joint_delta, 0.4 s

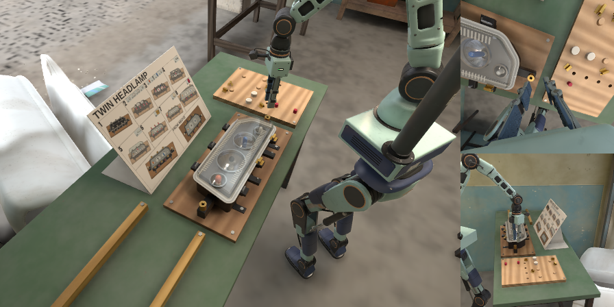R joints -32 23 11 117 -6 41 -21, 347 276 124, -1 0 -100, 92 -38 0, 33. Torso joints 392. Base. Camera -310 866 765, 56 -37 -74, -49 -87 6

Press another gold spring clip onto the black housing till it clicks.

R600572522441460491268500 B500500500
